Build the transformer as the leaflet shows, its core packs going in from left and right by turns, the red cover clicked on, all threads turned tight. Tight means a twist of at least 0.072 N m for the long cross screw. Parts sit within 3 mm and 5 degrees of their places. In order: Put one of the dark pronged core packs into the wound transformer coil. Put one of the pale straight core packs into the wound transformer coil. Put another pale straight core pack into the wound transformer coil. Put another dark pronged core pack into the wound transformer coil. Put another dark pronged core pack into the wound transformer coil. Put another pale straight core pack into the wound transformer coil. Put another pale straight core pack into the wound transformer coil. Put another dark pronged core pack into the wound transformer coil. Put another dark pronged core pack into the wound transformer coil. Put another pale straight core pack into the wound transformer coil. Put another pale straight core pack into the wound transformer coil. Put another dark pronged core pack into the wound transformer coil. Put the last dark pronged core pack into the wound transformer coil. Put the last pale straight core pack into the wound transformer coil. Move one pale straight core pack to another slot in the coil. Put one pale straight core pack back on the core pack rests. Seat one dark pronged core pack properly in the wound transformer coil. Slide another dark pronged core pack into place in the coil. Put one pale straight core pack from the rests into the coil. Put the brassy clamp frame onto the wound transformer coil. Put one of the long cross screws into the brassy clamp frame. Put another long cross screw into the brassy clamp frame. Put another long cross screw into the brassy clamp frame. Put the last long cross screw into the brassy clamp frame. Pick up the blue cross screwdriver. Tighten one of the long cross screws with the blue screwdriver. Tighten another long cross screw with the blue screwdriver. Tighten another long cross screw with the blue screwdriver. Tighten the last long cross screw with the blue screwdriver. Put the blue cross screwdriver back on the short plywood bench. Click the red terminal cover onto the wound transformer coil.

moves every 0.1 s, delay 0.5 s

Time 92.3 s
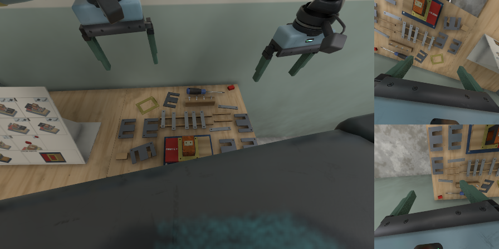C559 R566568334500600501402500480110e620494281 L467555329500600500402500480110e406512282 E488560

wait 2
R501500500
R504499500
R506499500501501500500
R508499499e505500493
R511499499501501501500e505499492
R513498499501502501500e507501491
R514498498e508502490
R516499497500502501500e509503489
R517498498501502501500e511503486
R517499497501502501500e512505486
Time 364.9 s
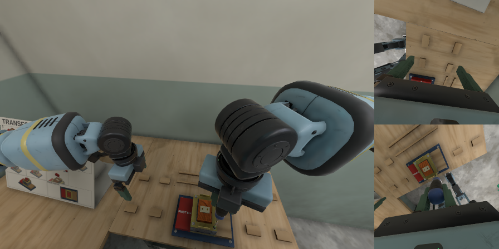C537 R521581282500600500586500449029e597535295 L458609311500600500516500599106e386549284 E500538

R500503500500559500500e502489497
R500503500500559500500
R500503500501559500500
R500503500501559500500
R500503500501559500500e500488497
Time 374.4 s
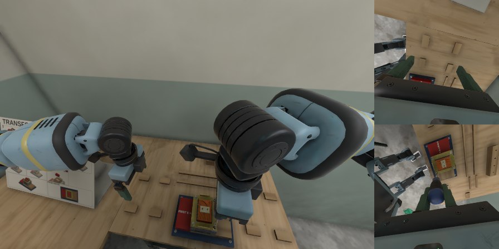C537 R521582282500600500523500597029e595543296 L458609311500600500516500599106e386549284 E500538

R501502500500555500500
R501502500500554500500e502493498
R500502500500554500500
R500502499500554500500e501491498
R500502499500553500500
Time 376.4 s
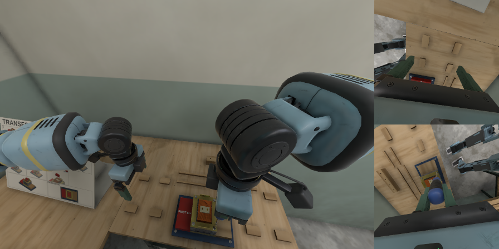C537 R522581282500600500471500404029e597524292 L458609311500600500516500599106e386549284 E500538

R500500500500447500500
R500499500499447500500
R500499500499447500500e499509502
R499501500499447500500
R499500500500447500500
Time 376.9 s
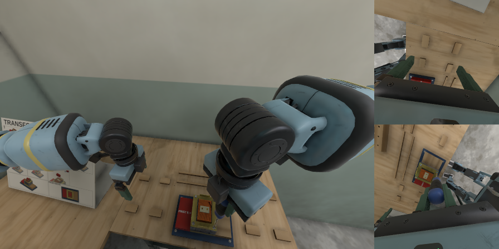C537 R522581283500600500558500418029e597530294 L458610312500600500516500599106e386550284 E500538

R499500500500447501500e499510502
R500500500500447501500
R500500499499447500500e499507501
R500499499499446500500
R500501500500450500500
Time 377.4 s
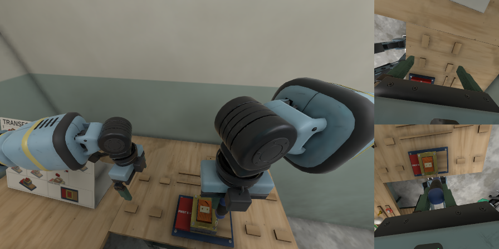C537 R521581282500600500600500505029e596534295 L458609311500600500516500599106e386549284 E500538

R500505500500468500500
R500507500
hold
R500502500
hold
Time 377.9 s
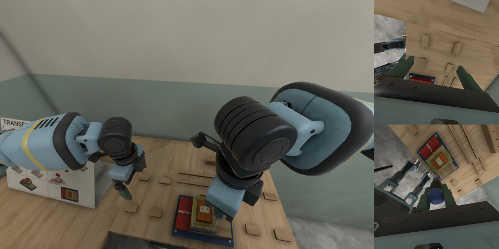C537 R521581282500600500549500587029e596539296 L458609312500600500516500599106e386549284 E500538

hold
R500502500500519500500
R500502500500537500500e502493499
R500502500500545500500
R500502500500546500500
R501502500500546500500
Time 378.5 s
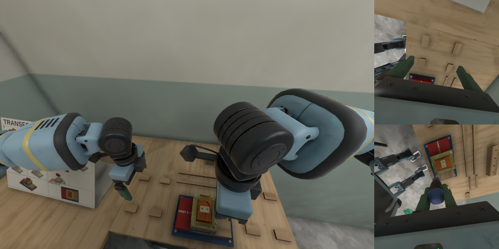C537 R521582282500600500523500597029e595542296 L458610311500600500516500599106e386549284 E500538

R501502500500546500500
R500502500500546500500e502493499
R500502500500543500500
R500502500500527500500
R500502500500510500500
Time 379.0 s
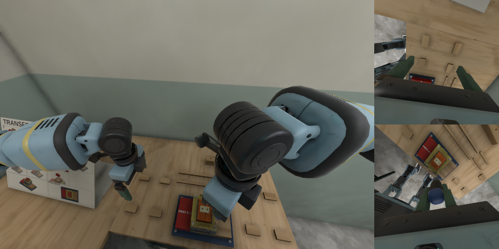C537 R521582282500600500574500567029e596539296 L458609311500600500516500599106e386549284 E500538

hold
hold
R501502500500525500500
R501502500500548500500e503490497
R501502500500556500500
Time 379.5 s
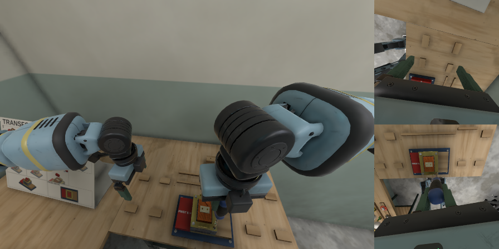C537 R521582282500600500600500502029e596536295 L458609311500600500516500599106e386549284 E500538

R501502500500556500500
R501502500500556500500
R500502499501552500500e501490498
R500502499501534500500
R500502500
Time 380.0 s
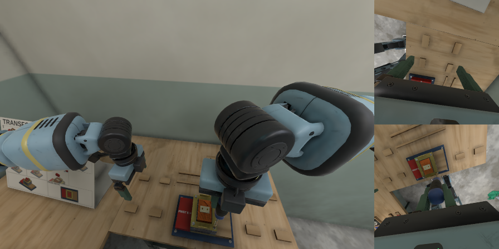C537 R521582282500600500594500466029e597534295 L458609311500600500516500599106e386549284 E500538

hold
hold
R500502500500524500500
R500502500500547500500
R500502500500555500500e500489497
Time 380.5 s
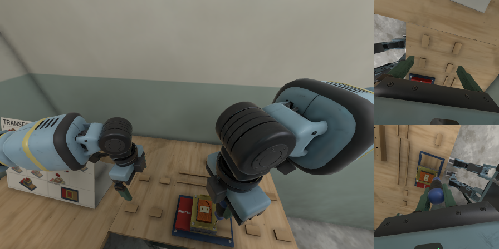C537 R522582282500600500532500405029e598529293 L458609311500600500516500599106e386549284 E500538

R500502499500557500500
R500502499501557500500
R500502500500553500500
R500502501500533500500
R500502500500512500500e499495499
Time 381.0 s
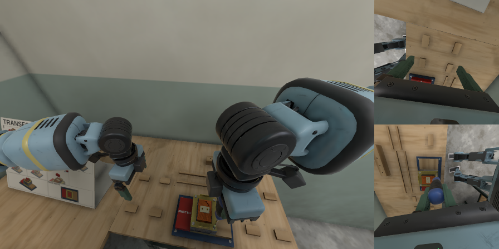C537 R522582282500600500498500400029e598528293 L458609311500600500516500599106e386549284 E500538

hold
hold
R500502500500524500500
R499502500500548500500
R499502500500557500500e497487496
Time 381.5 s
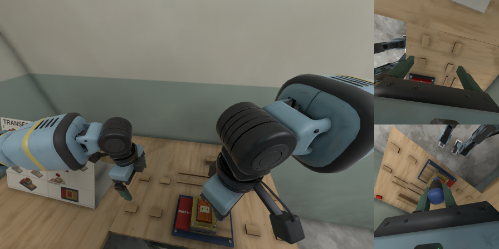C537 R522582282500600500420500439029e598523292 L458609311500600500516500599106e386549284 E500538

R499502500500552500500
R500502500500534500500
R500502500500514500500
hold
hold
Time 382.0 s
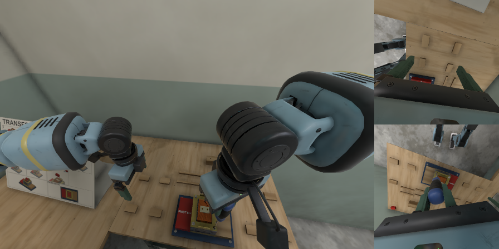C537 R521582282500600500404500472029e597520291 L458609311500600500516500599106e386549284 E500538

R500502501500524500500
R500502501500543500500
R500502500500533500500
hold
R500502500
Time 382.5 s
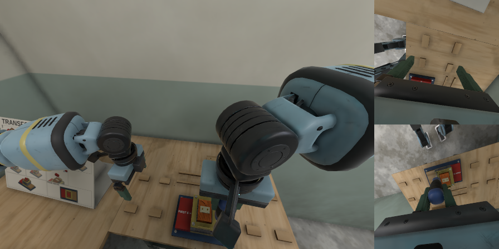C537 R521581281500600500402500521029e597516289 L458608311500600500516500599106e386549283 E500538

hold
hold
R500502500500499500500
R500502500500497500500
R500498500500498500500
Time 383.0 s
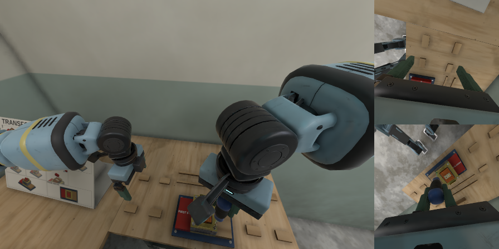C537 R521581281500600500419500558029e597514289 L458608311500600500516500599106e386549283 E500538

R500495500500498500500
R500495500500478500500e500500500
R500497500499455500500e501507503
R500499500499444500500
R501501500499442500500
R501500500500443500500e501512504
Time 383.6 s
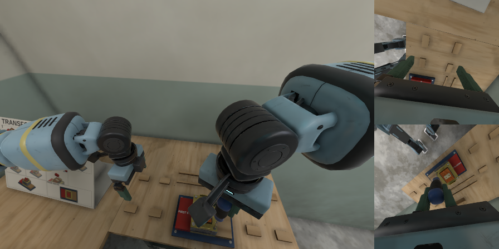C537 R521581281500600500417500556029e597514289 L458609311500600500516500599106e386549283 E500538

R501500500500443500500
R500500500500443500500
R500500500499442500500e500513504
R500500500499441500500
R501500501499441500500e500509502
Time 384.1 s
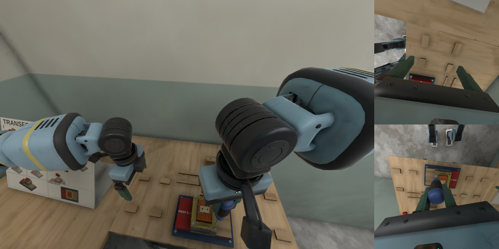C537 R521581282500600500404500472029e597520291 L458609311500600500516500599106e386549284 E500538

R500499501500442500500
R500500501500443500500
R500500500500442500500
R500500500499442500500
R500500501499442500500e499508502
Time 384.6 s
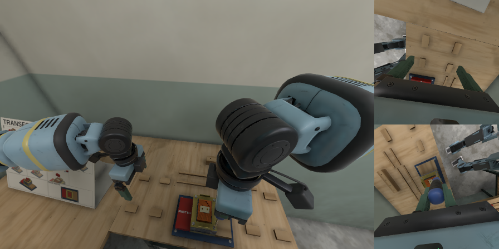C537 R522581282500600500480500402029e598527293 L458610311500600500516500599106e386549284 E500538

R499500501500442500500
R499500500500442500500
R499500500499442500500
R500500501499443500500e499510502
R499500500500442501500
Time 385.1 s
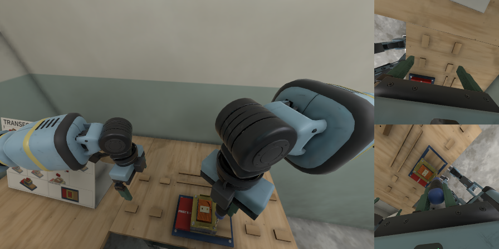C537 R522581282500600500577500437029e597533294 L458610312500600500516500599106e386549284 E500538

R499500499500442501500
R499500500499447500500e498507501
R500504500499466499500
R500507500500488500500
hold
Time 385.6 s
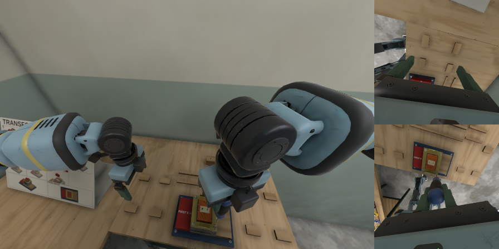C537 R521580282500600500592500540029e596538295 L458609311500600500516500599106e386549284 E500538

R500502500500500500500
hold
hold
R501502500500519500500
R501502500501538500500
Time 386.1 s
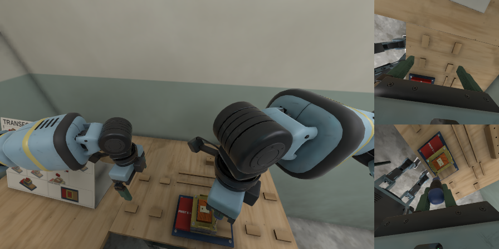C537 R521582282500600500551500586029e595543296 L458609311500600500516500599106e386549284 E500538

R501502500501544500500
R501502500500546500500e503494499
R501502500500547500500
R501502500500547500500
R501502500500549500500e502492498
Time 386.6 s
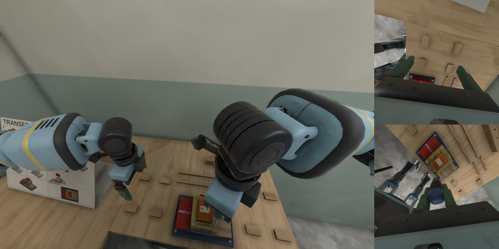C537 R521582282500600500566500575029e595542296 L458609311500600500516500599106e386549284 E500538

R501502500500547500500
R500502500500531500500
hold
R500501501
hold
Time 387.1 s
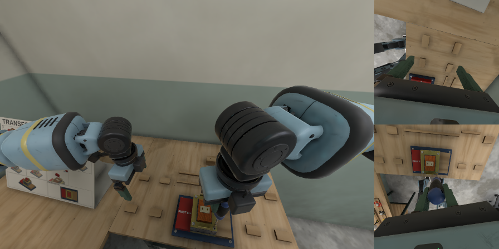C537 R521582282500600500600500505033e596539295 L458609311500600500516500599106e386549284 E500538

R501501501500507500500
R501502500500526500500
R500502500500544500500
R500502500500535500500
hold
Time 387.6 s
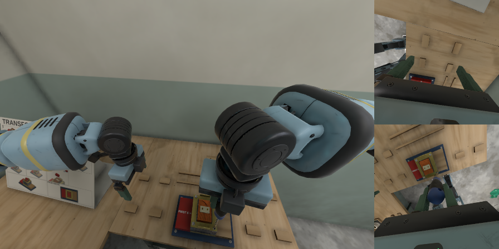C537 R521582282500600500596500473032e597537295 L458609311500600500516500599106e386549284 E500538

hold
hold
R500502500500501500500e501497499
R500500500500499500500
R501490500499499500500
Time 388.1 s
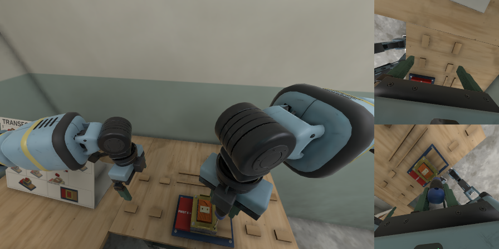C537 R521582282500600500577500437033e597536295 L458609311500600500516500599106e386549284 E500538

R500480501499496500500
R494484502500478500500
R487495502500459500500
R485500503500450500500e482509508
R485500503500449500500e483507507
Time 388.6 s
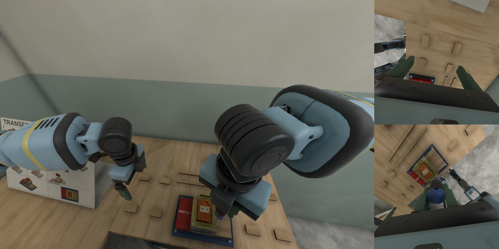C537 R521583282500600500578500437033e597535295 L458609311500600500516500599106e386549284 E500538

R485500502500448500500e483506506
R484500502499448500500e485495504
R485501503499449500500e487494503
R485501503500449501500e487503504
R485500502500448501500e486508505
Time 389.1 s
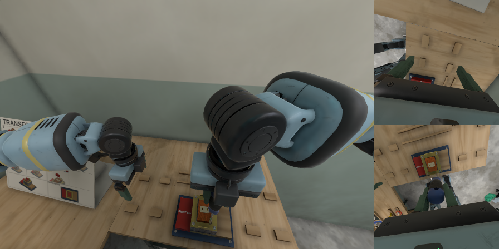C537 R517577283500600500600500493033e592535296 L458609311500600500516500599106e386549284 E500538

R487500502500452500500e485507504
R492499501500470500500
R497500500
hold
hold
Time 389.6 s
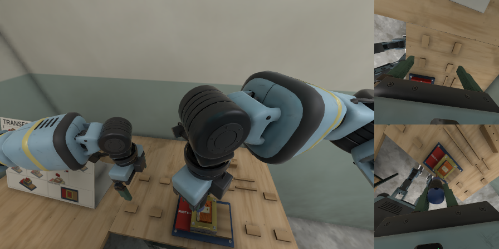C537 R508578285500600500561500579033e583535299 L458609311500600500516500599106e386549284 E500538

hold
R500505500
R500510499
R501511499
R500509500500503500500
R500505501500521500500
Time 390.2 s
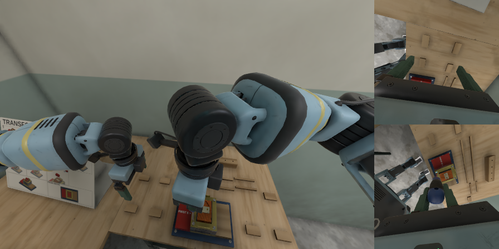C537 R505578285500600500529500596033e579538300 L458609311500600500516500599106e386549284 E500538

R500504501501541500500
R501504501501551500500e503494499
R501504501501552500500e503492499
R501504501501552500500e502493499
R500504500501552500500e501494499
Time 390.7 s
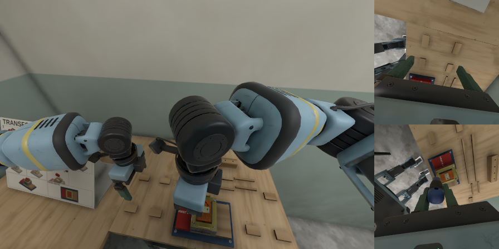C537 R505581285500600500531500595033e579540301 L458609311500600500516500599106e386549284 E500538

R500504500501552500500e502494499
R501504500501549500500e502495499
R500504500500532500500e501495499
Re500499500
R500504500
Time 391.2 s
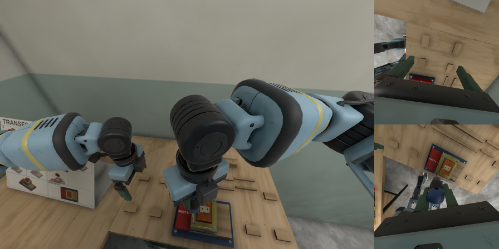C537 R506581285500600500593500536033e580536300 L458609311500600500516500599106e386549284 E500538

hold
R500504500500504500500
R500503500500522500500
R500502500500541500500
R500502499501550500500
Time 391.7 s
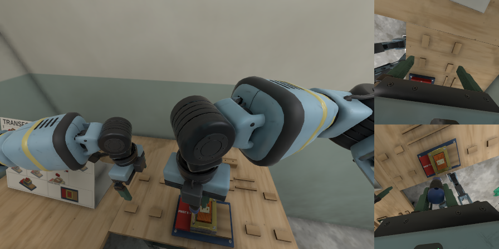C537 R506581285500600500596500471033e581533299 L458609311500600500516500599106e386549284 E500538

R500502499501552500500e501490498
R500502499500553500500
R500502500500553500500e500488497
R500502500500553500500
R500502500500553500500
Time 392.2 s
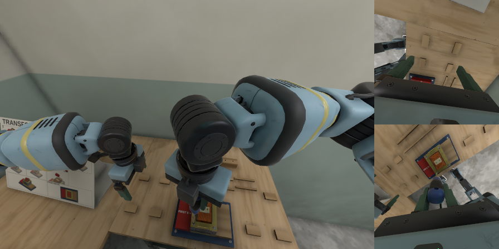C537 R506581285500600500582500443033e581532299 L458609311500600500516500599106e386549284 E500538

R500502500501553500500
R499502499501552500500e500487497
R499502500501553500500
R499503500500553500500
R500502500500552500500
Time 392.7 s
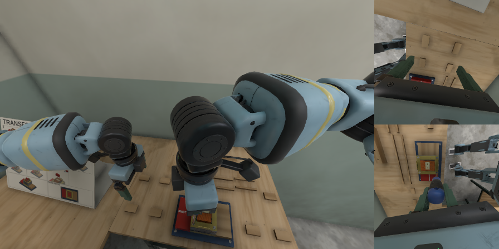C537 R506581285500600500498500400033e581526298 L458609311500600500516500599106e386549284 E500538

R500502500501552500500e498485495
R500502500501552500500
R500501500501549500500
R500497500500531500500
R500494500500507500500
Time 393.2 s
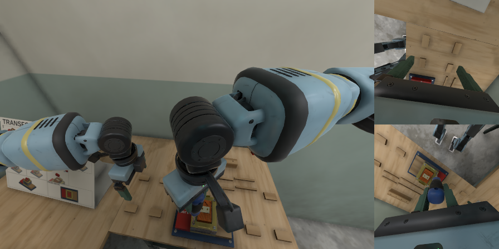C537 R506581284500600500415500447033e581521296 L458609311500600500516500599106e386549284 E500538

R500494500500477500500
R500498500500454500500e501508503
R500500500499445500500
R500500500499443500500
R500499500500442500500
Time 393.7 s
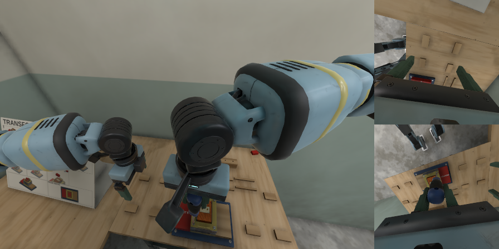C537 R505581284500600500404500528033e581515294 L458609311500600500516500599106e386549284 E500538

R501500500500443500500e502513504
R501500500499442500500
R500500500499442500500e500511503
R500500501500442500500
R500500501500443500500
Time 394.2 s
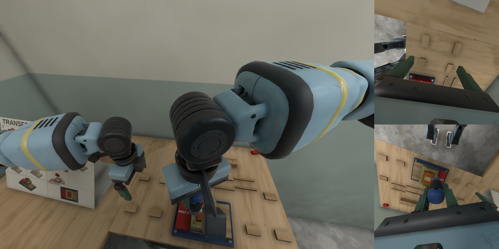C537 R505580284500600500412500452033e581520296 L458609311500600500516500599106e386549284 E500538

R500500500499442500500e499513503
R500500500499442500500
R499500500500442500500e498508502
R499500500500442500500
R500499500500442500500
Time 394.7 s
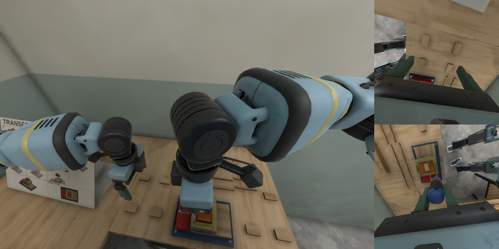C537 R506580285500600500501500400033e581527298 L458609311500600500516500599106e386549284 E500538

R500500500499442500500
R500500500499442500500e498508501
R499500500500442500500
R499500500500442500500
R500500500499442500500
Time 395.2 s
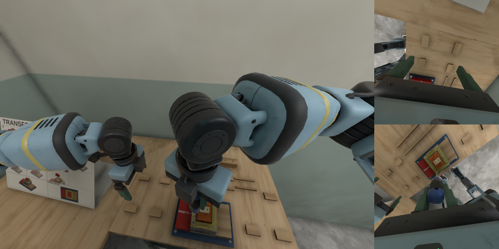C537 R506580285500600500589500454033e580533299 L458609311500600500516500599106e386549284 E500538

R500500500499442500500e499507501
R500501500499446500500
R499504500500467500500e501503501
R500506500500489501500e503498499
R500505500500498500500e502496499
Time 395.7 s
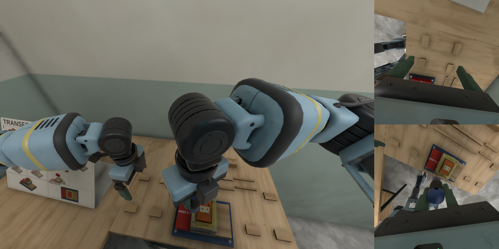C537 R505580285500600500581499558033e579539300 L458609311500600500516500599106e386549284 E500538

hold
R500501500
hold
R500501500500504500500
R500502500500524500500
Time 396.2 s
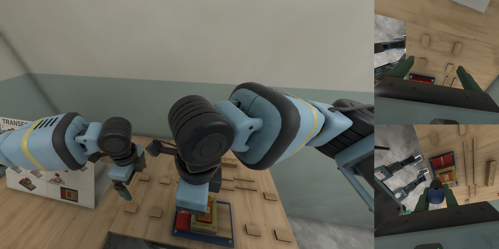C537 R505581285500600500521500598033e579541301 L458609311500600500516500599106e386549284 E500538

R501502500501546500500
R501502500501557500500
R501502500500559500500e503492499
R500502500500558500500
R500502500500558500500
